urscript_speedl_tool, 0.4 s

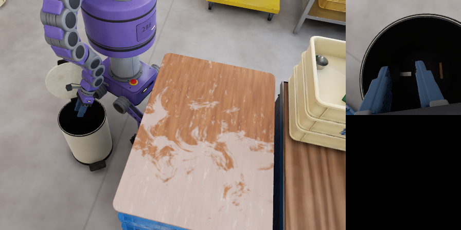R -400 1200 851, -40 85 -34, -48 13 87, 36. Base. Camera 1607, 5 81 58, 100 -6 0

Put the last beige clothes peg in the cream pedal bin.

speedl(in_tool([0.043, -0.003, -0.037, -0.05, 0.09, -0.10]), a=5)
rq_move(49)
set_base([0.000, 0.000, 0.000])
